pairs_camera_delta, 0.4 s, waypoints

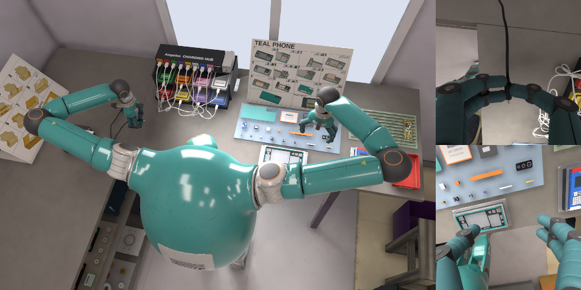R 375 -42 1295, 9 48 88, 92 30 -26, 85, tips 0 -51 146, 12 50 147, -12 50 147. L -337 -104 1469, 11 46 88, 18 -88 43, 3, tips 0 10 128, 12 -10 130, -12 -10 130. Base. Camera 1348, -9 -47 -88

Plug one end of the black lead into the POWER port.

R: position x=+0 y=+0 z=+0 rotation rx=+0.1 ry=-0.1 rz=+0.1 grip=-1 thumb thumb_x=+0 thumb_y=+0 thumb_z=-1 index index_x=+0 index_y=+0 index_z=+0 middle middle_x=+0 middle_y=+0 middle_z=+0 | L: position x=+77 y=-4 z=-71 rotation rx=-0.5 ry=-5.5 rz=-10.8 grip=-3 thumb thumb_x=+0 thumb_y=-6 thumb_z=-3 index index_x=+0 index_y=+5 index_z=-2 middle middle_x=+0 middle_y=+6 middle_z=-3
